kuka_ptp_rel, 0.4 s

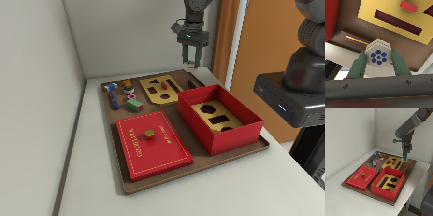R joints 15 33 103 0 44 -51, 433 -169 126, 0 0 -100, 59 -81 0, 45. Torso joints 434. Base. Camera 670 538 433, -14 -81 -58, -98 18 -2

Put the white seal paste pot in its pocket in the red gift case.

PTP_REL {A1 -13.30, A2 -3.50, A3 5.33, A4 0.21, A5 -1.88, A6 11.42}
GRIP(37.0)
